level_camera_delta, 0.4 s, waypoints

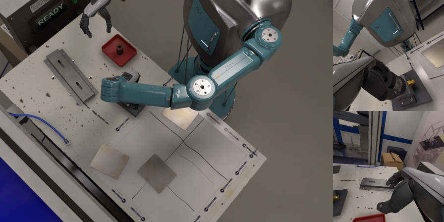R -166 1147 729, 14 88 -45, -95 0 -30, 56, tips 15 12 125, 21 82 126, 4 82 125. L -41 1212 530, -1 100 1, -39 1 -92, 43, tips 16 -18 124, 22 -76 125, 3 -75 125. Base. Camera 1324, 7 94 34, 100 -8 0

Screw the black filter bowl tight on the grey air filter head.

R501499500500499501501t500499500i500500500m500500500 L500500501499518499485t502468491i499522495m501511497 B500500500
